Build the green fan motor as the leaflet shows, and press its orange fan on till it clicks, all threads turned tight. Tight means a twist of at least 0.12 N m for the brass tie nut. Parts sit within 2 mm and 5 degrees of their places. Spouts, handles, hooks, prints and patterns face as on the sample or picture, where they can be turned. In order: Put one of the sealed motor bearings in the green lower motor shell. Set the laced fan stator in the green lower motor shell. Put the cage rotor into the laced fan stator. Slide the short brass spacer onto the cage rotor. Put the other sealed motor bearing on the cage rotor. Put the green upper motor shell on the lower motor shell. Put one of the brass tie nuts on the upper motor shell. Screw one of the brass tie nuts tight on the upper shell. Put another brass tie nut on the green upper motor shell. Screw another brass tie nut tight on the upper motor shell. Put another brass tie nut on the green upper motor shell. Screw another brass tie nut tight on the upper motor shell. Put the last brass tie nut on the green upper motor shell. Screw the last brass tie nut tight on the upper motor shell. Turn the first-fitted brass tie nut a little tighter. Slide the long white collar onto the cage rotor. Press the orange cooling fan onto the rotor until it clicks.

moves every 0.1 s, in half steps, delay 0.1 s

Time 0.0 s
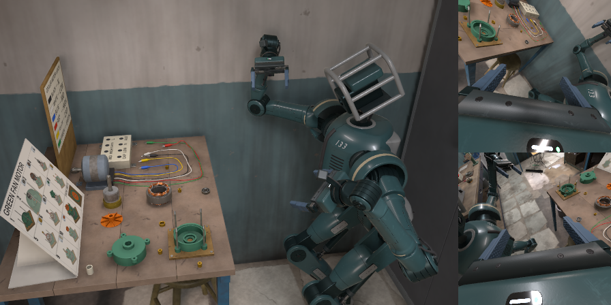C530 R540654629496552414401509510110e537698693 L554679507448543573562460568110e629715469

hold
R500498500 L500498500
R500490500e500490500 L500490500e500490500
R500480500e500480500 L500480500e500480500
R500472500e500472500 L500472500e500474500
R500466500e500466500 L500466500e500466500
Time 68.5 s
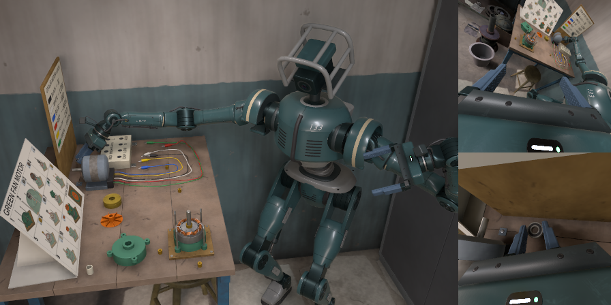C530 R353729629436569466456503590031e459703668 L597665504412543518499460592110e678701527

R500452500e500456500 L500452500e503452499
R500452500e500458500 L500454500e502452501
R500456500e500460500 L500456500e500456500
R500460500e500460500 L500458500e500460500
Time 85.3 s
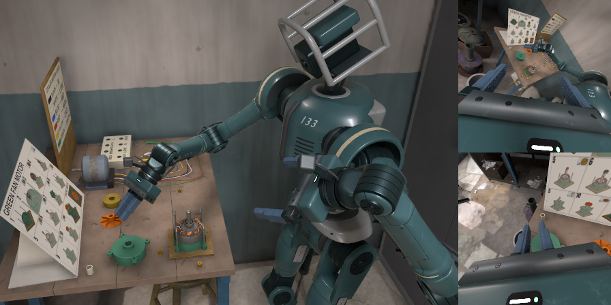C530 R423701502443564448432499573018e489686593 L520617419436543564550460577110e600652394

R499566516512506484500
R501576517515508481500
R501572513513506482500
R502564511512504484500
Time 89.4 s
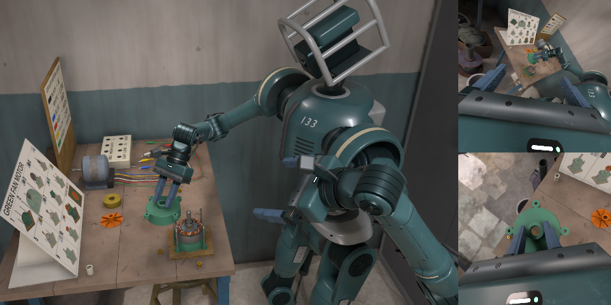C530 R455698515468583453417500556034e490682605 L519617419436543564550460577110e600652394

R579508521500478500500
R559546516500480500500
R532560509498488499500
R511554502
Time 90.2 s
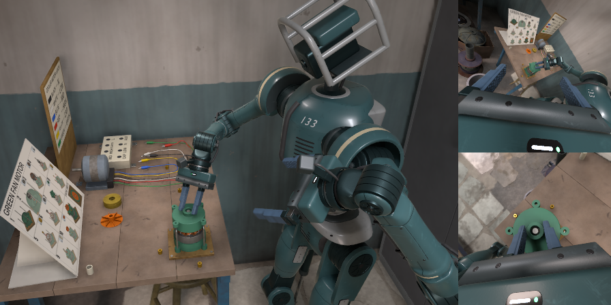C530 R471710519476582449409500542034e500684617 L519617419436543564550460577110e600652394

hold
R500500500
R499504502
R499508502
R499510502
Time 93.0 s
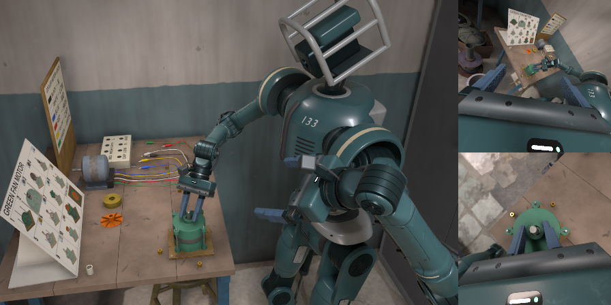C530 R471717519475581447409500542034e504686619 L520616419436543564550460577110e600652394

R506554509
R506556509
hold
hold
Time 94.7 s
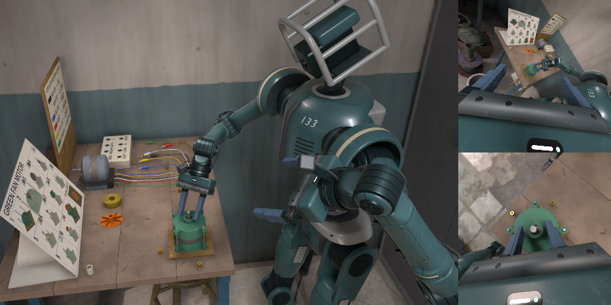C530 R471713519476583449409500542044e502685618 L520617419436543564550460577110e600652394

R493442496507482504500
R486452491508474505500
R482462487510466506490
R479468484510464506500
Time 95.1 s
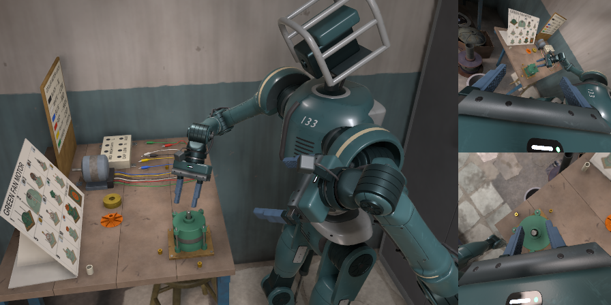C530 R469702518482585451404495527043e495680615 L520617419436543564550460577110e600652394

R479472484510464506500
R476474485510464506500
R475474484510464506500
R475476484510466506500
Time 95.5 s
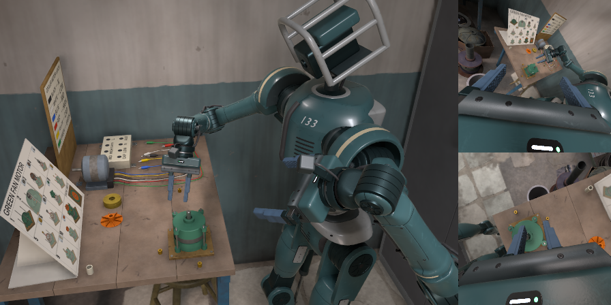C530 R463695515491588453401489499034e487675608 L520617419436543564550460577110e600652394

R473478483509466508500
R471484482509464508500
R470494484510464506500
R472510485510466506500
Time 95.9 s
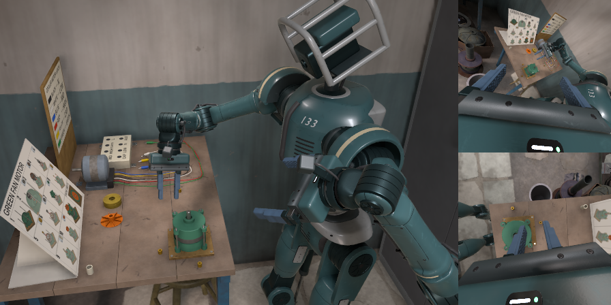C530 R457691511498591458406485471034e480670600 L520617419436543564550460577110e600652394

R475524487509466508500
R480534490509464508500
R485538493509464508500
R490540496510466506500
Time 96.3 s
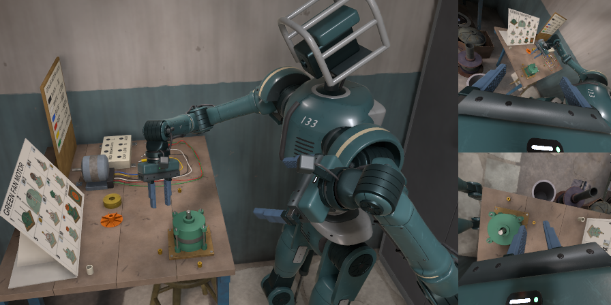C530 R452697508504594466418483445034e477668593 L520617419436543564550460577110e600652394

R491542499510466506500
R493542500509464508500
R496542500509464508500
R494542501509466508500
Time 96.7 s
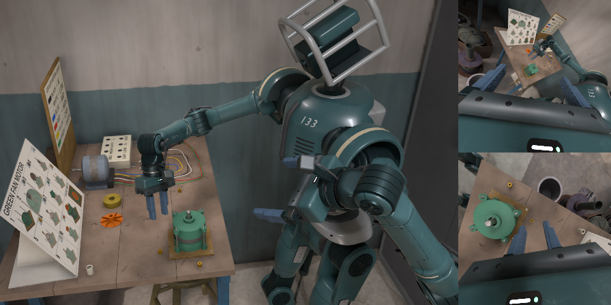C530 R450706508507596474437484424034e476668589 L520617419436543564550460577110e600652394

R494542501510466506500
R497542501510464506500
R499542502509464508500
R498542503509466508500
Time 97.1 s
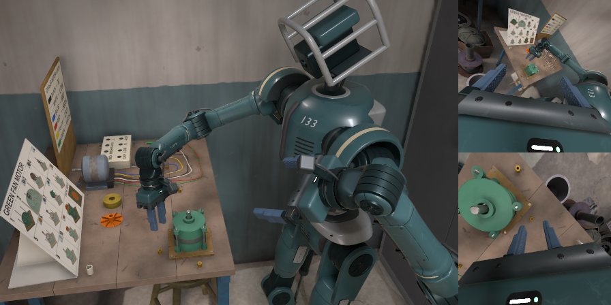C530 R450716508508598484461488409034e476668585 L520617419436543564550460577110e600652394

R498542503510466506500
R496542502510464506500
R496542502509464508500
R498542503509466508500
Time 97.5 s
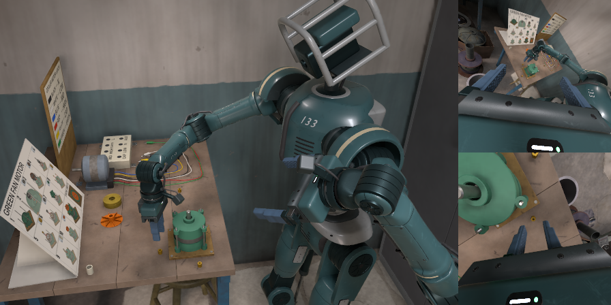C530 R449725509506600493488494401034e476669582 L520617419436543564550460577110e600652394

R500542504510466506500
R498538503510468506500
R499532502508474505500
R500518500505484503500
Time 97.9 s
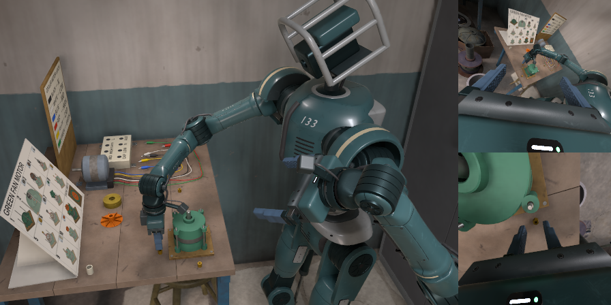C530 R448734510502600501513501401034e476670578 L520617419436543564550460577110e600652394

hold
hold
hold
R501510498497502501500e506512502
R501520498496502500500
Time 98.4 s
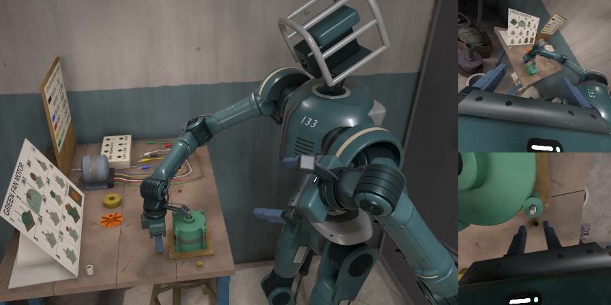C530 R448736510501600503518502402034e476670577 L520617419436543564550460577110e600652394

R499522497496500500500
R499520497497500501487
R501516498
R500510500
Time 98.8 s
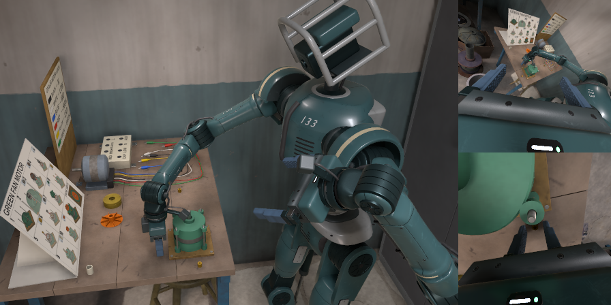C530 R449740509501600500517500401029e478673577 L520617419436543564550460577110e600652394

R500504500
R500502500
R500500500500500500479
hold
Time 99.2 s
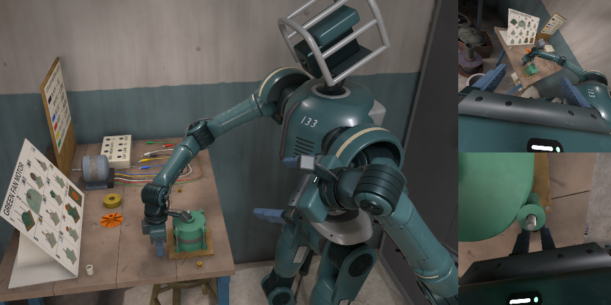C530 R449741509500600500517500401021e478674577 L520617419436543564550460577110e600652394

hold
hold
hold
hold
R500486500
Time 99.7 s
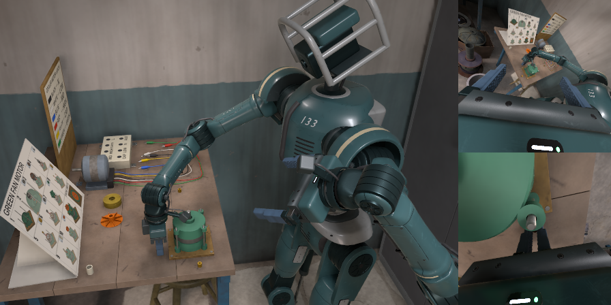C530 R449741509500600500517500401011e478674577 L520617419436543564550460577110e600652394

R502468501
R504448500502492501500
R509434501502482501500
R518422502501474498500
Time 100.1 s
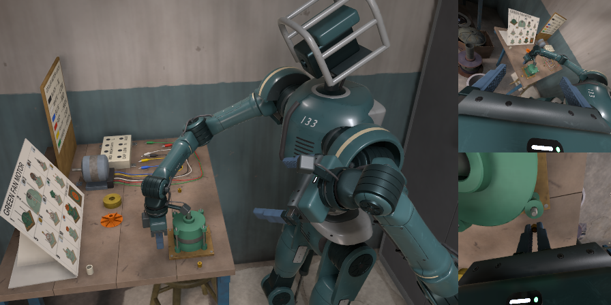C530 R449733509500600500521500402011e477671578 L520617419436543564550460577110e600652394

R529416502501470498500
R541414502500466500500
R552418504500466500500
R561426505501466498500e494480510
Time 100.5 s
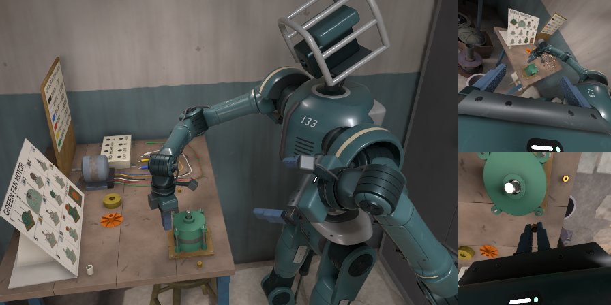C530 R457714510500600500544500410011e474664582 L520617419436543564550460577110e600652394

R568434505501466498500e494480506
R575446505501466498500e490466508
R581464506501466498500e491470506
R571506507501466498500
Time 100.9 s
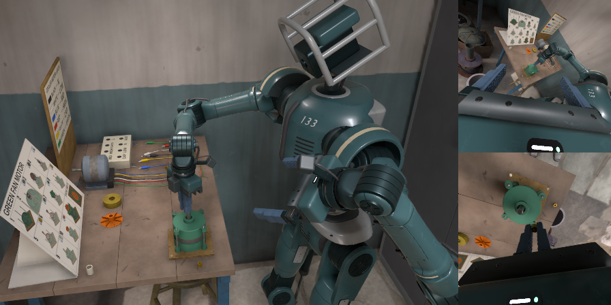C530 R472700511500600500566500425011e472657584 L520617419436543564550460577110e600652394

R553546505501468498500
R532562501500474500500
R514556500500480500500
R504540500500486500500
